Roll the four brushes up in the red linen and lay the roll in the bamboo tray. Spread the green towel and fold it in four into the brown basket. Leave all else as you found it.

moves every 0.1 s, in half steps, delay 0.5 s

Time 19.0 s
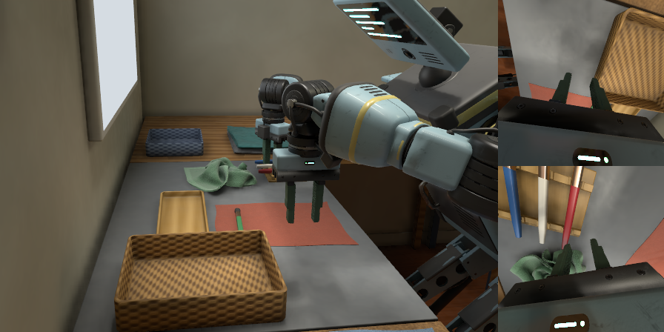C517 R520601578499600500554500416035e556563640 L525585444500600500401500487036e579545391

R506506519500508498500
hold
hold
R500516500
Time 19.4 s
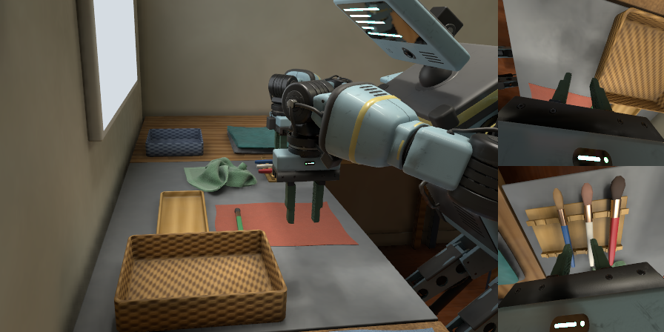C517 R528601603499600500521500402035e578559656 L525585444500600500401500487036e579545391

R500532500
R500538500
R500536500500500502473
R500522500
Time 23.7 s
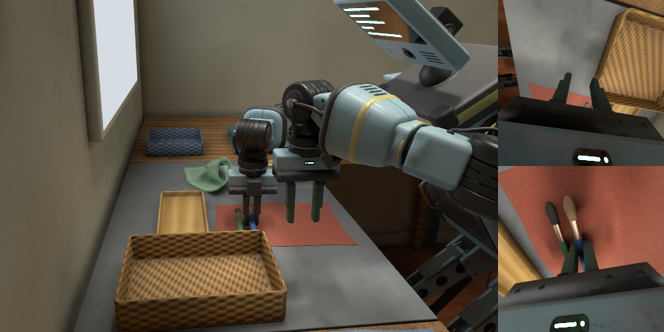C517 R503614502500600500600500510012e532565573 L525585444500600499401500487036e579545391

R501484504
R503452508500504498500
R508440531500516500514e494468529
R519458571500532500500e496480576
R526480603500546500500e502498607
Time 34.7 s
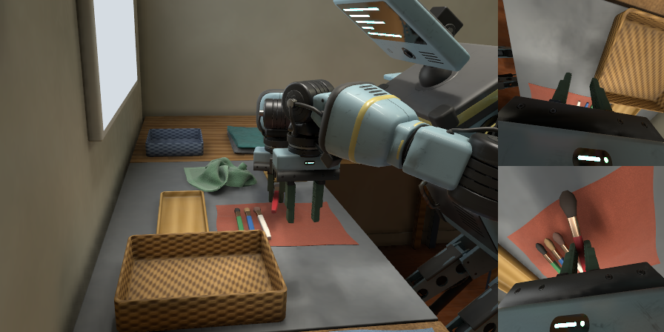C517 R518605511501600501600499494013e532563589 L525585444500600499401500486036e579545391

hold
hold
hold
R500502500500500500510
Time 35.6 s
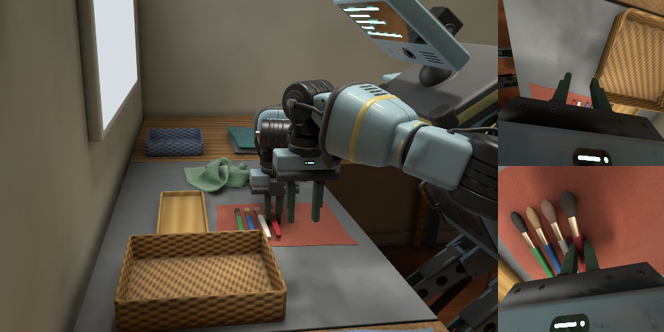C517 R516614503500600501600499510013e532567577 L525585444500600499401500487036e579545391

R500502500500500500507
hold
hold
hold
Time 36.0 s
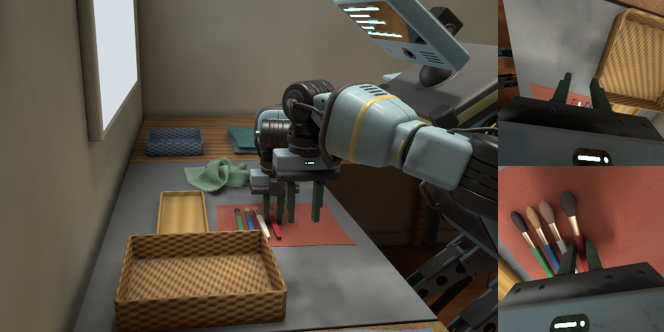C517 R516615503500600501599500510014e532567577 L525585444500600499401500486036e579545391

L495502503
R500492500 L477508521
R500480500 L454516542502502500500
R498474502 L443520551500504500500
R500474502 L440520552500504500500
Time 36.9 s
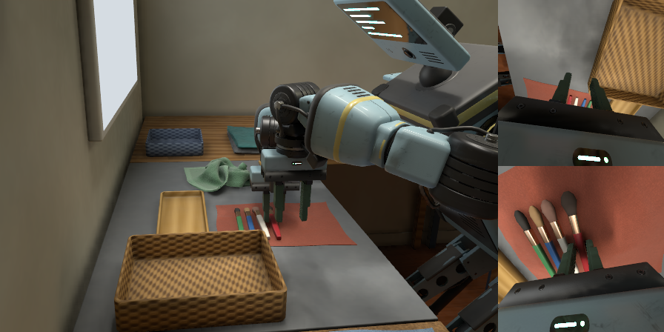C517 R516612503500600501599500510021e532566577 L519587450500600500401500488036e575545395

R441494545 L459532535500502500500
R428500555 L468534526e481510534
R423502558 L473534521500500502500e486508526
R423500558 L475532521
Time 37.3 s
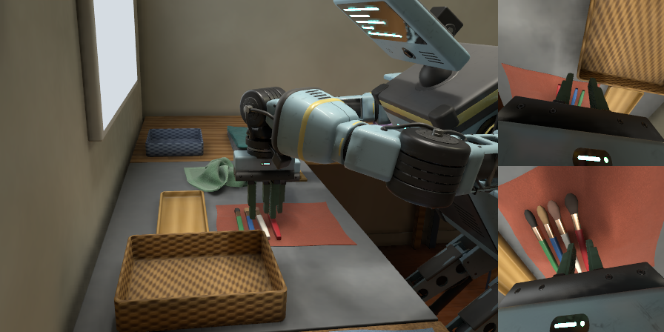C517 R515606503500600501599500510026e531563577 L506591461500600500401500490026e563547408

R423500558e500488518 L475532521
R428500555e500486514 L475530519
R455500534 L484520512
R486502512
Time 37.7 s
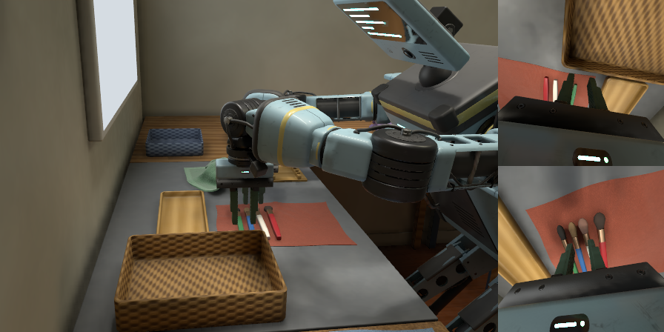C517 R502605513500600501599500510026e531562582 L498598468501600500400501491026e557550418

R500500500
hold
R500502500 L498502500
R498514502 L496512501
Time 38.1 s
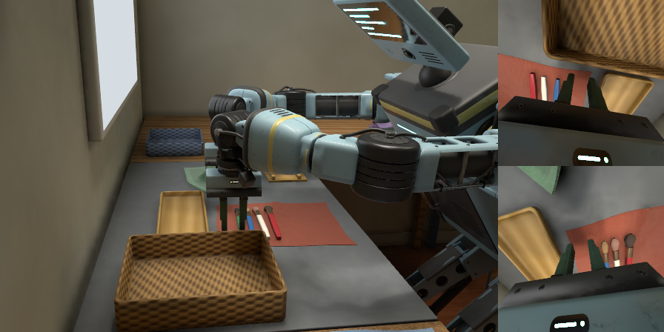C517 R486605525501600500600499510026e531559587 L493605472500600500400500490026e554552424

R498526502 L494524503
R497532504 L493530505
R497532504500502500500 L493530505
R497530504 L493530505
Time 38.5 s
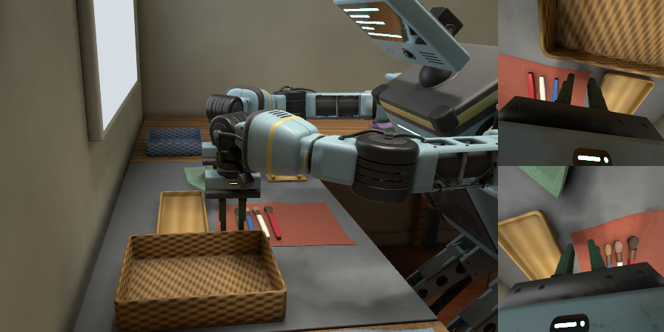C517 R486605526500600501599500510026e531559587 L492605472500600500400500490026e553553425

R498528502 L491528505
R498518502498500500500 L494516503
hold
L500504500
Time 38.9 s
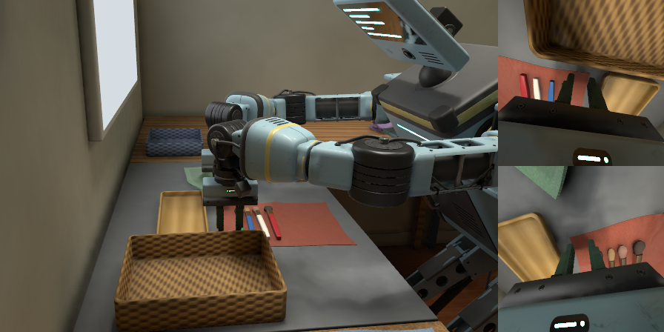C517 R485610526500600501600500510026e531562587 L491610473500600500400500490026e553555426

L500504500
hold
L500506500
hold
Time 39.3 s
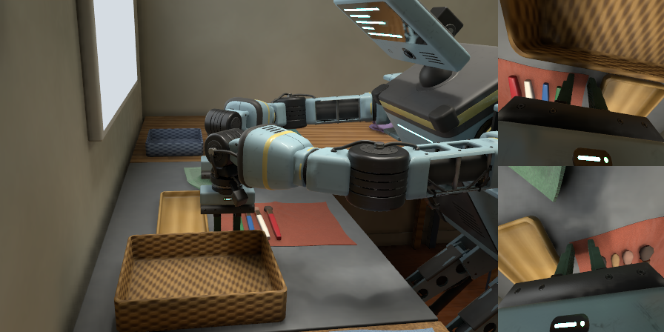C517 R485614527500600500600500509026e532564588 L490614474500600500400500490026e552558428

R506506501 L506506501
R512506502500500500490 L512506502500500500490
R516506502500500500490 L516508502500500500490
R516506502500500500492 L516506500500500500490
R510508501500500498492 L510508499500500498492
L504508501500500498495
R502508500502500498495
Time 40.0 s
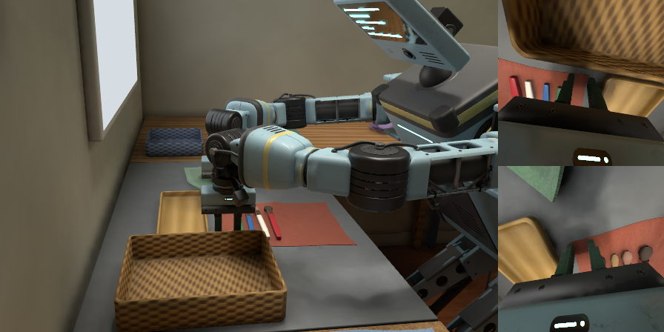C517 R486614527500600500600500509023e532565588 L490614474500600500400500490026e552558428

hold
hold
R512482500 L514482502
R526456502 L528458502
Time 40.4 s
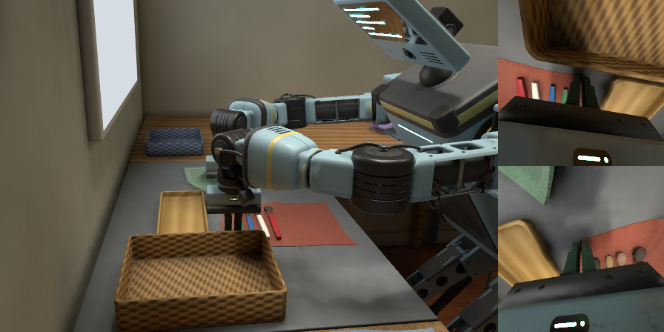C517 R488614527500600499600500509006e532565590 L493614474500600500400500490003e553558426

R536442503498498500500 L536444503
R544448504 L544448504
R550458505 L550458505
R554468505e505484525 L554468505e516478468
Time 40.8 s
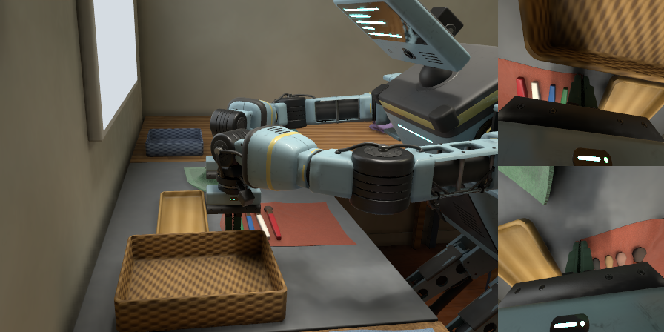C517 R488614527500600500600500509002e532565590 L493614474500600500400500490003e553558426

R560484506 L560484506
R562502506 L562502506
R552524505 L552524505
R540536503 L540538505
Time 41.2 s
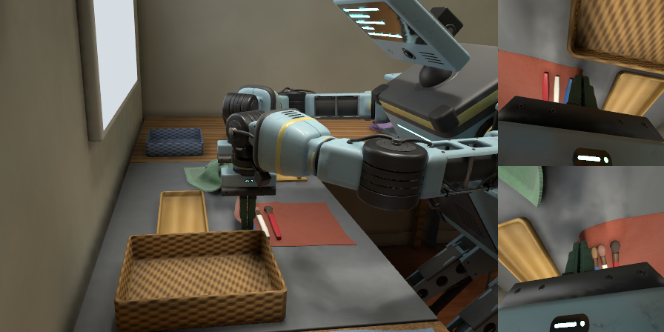C517 R497603528500600500600500510002e532562594 L502603475500600500400500490003e555554421

R528546502 L528546504
R518546502 L518546502
R510530501 L510530501
hold
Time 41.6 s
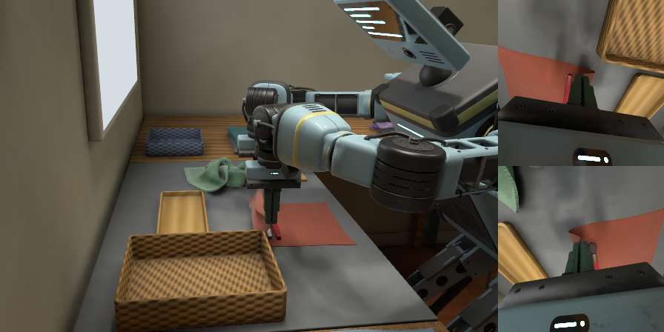C517 R509601529500600500600500510002e533561600 L514601476500600500400500490003e559552414

R500500500
L500500498
hold
hold
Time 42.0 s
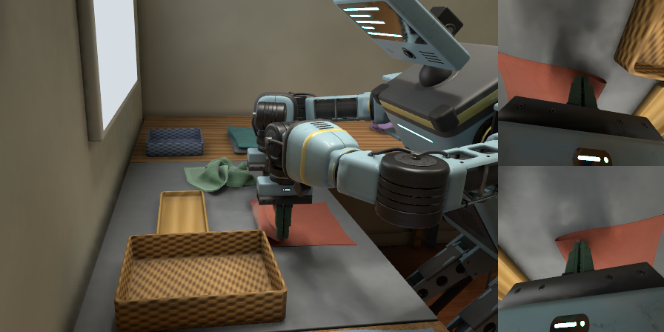C517 R515610530500600500600500510002e535566603 L520611477500600500400500490003e560557411

hold
hold
R500500500500500500520 L500500500500500500519
hold
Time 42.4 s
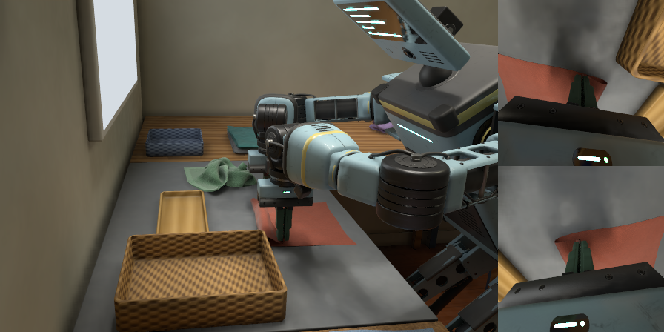C517 R515611530500600500600500510002e535567603 L520611477500600500400500490003e561557411

hold
hold
hold
R508486503 L508486501
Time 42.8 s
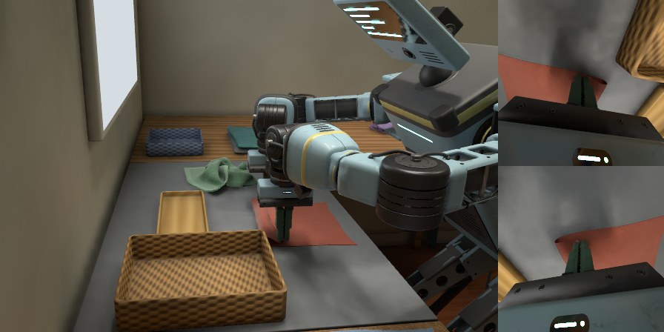C517 R515611530500600500600500510002e535567603 L520611477500600500400500490004e561557411

R520462505500500500512 L522462501500500500512e505474491
R547456508e502476516 L548456503
R577474511 L580472507
R595490513 L599490512
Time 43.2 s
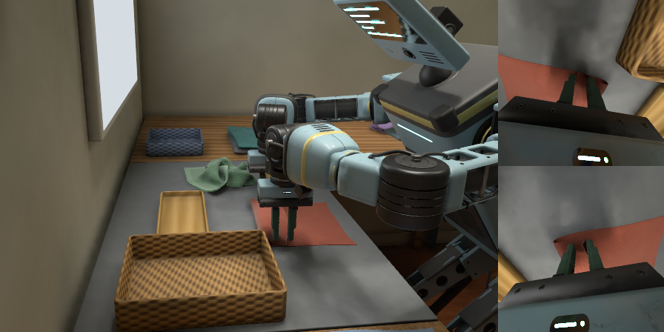C517 R515611530500600500600500510022e535567603 L520611477500600500400500490022e561557411

R601500512 L607500513
R603504512500500500500 L607504513
R604508510e501486506 L607508513e508500485
R580520509e499478504 L584518509
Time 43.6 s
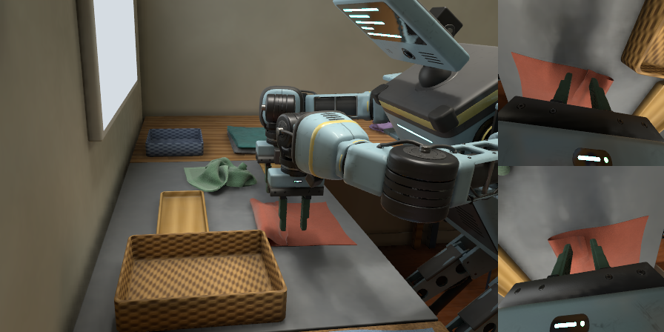C517 R522604531500600500600500510034e535564605 L527604477500600500400500490034e562553409

R542532506 L546532504
R514544502 L516542502
R504546499 L502544500
R502534500 L500532500
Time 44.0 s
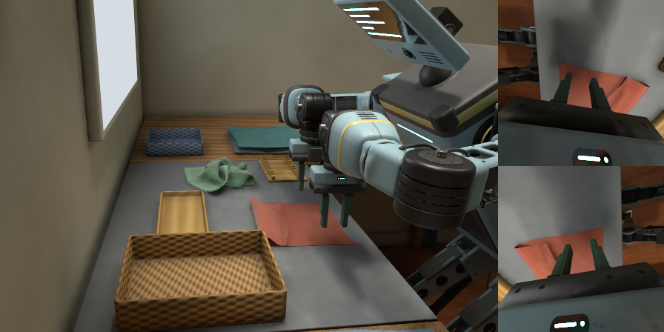C517 R544604534499600500600501510034e536565609 L550604479500600500400500490034e565554404

R500514500 L502516500
hold
hold
hold
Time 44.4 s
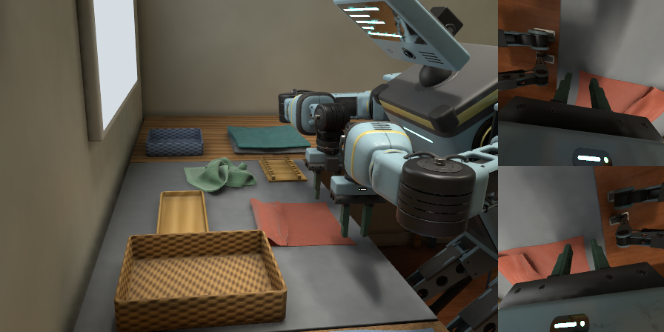C517 R552613535500600500600500510034e537566609 L559612480500600500400500490034e566558403

R500502500
R500504500 L500502500
L500504500
R500504500
L500504500
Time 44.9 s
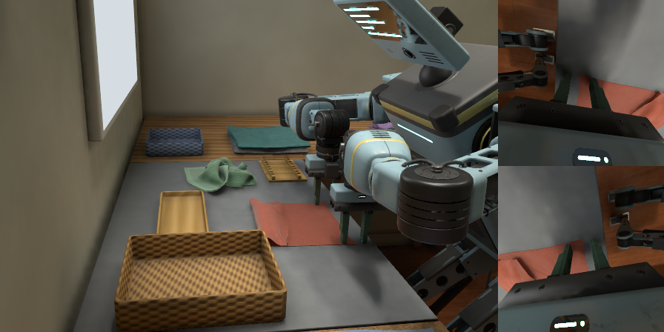C517 R553615535500600500600500510034e537567609 L559614480500600500400500490034e566559403

hold
R494506499 L494506501
R486506498500500498466 L486506500500502498466
R480504497 L480504497
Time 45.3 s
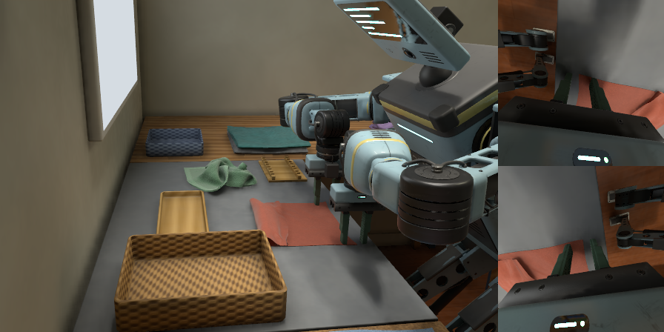C517 R553615535499600500600501510034e537567609 L559614480500600500400500490034e566559403

R478504499 L478504497
R486506500 L486504498
L496506499500500500500
R498504500500500500500
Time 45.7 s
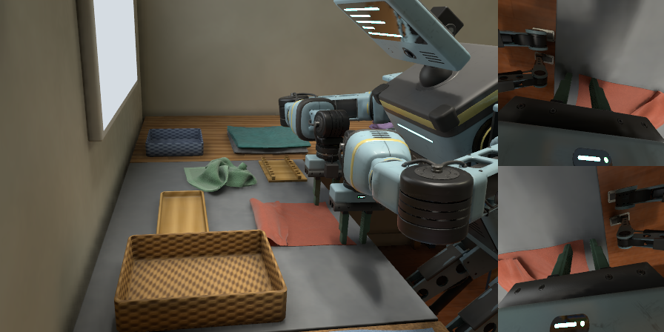C517 R552615534499600500600501510034e537567609 L559614480500600500400500491033e566559403

hold
hold
R480466499 L476468499500498500500
R460430497 L452432496
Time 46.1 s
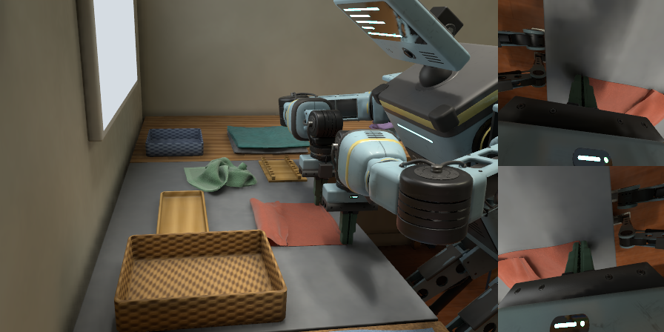C517 R549615534500600500600500510002e537567610 L555614480500600500400500491002e566559403

R446418495 L438420494
R438426494 L432428493
R424438494 L420438491
R414448492e494464485 L413448490e487470524
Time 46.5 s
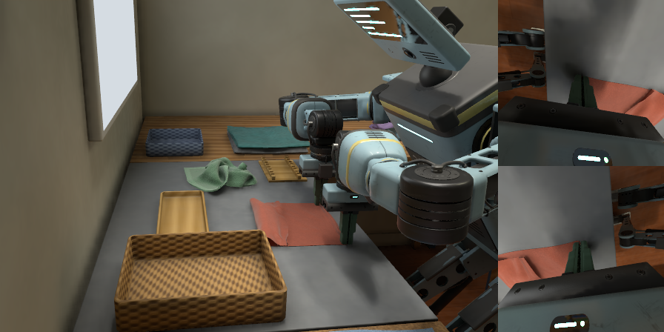C517 R548614534500600500600500510002e537567610 L555614480500600500400500491002e566559403

R408458492e496450483 L408458492e482476526
R404468491e495456479 L407468489e482482532
R403488489e494480471 L403490489e477494533
R402510491e490500466 L403510489e477504539
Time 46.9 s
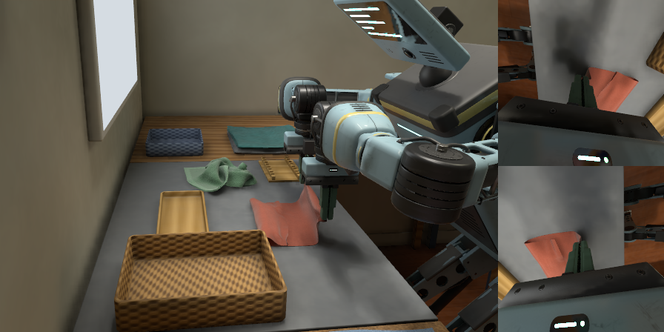C517 R536597533500600500600500510002e536559609 L541597479500600500400500490002e565552405

R404532491e491512464 L405532489e474514541
R410544492 L411544490e476520541
R428550494 L428550492e481520536
R446550495 L446548495e486522528
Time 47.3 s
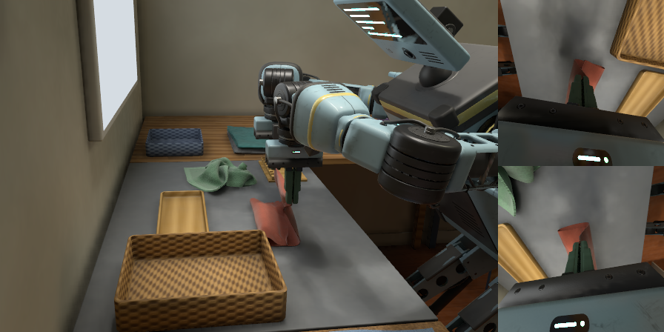C517 R516589531501600500600499510002e535550605 L521589477501600500400501490002e561547411

R460552497 L458552494e486526526
R466554497 L464556495
R474554496 L474554498
R486552498 L486550498
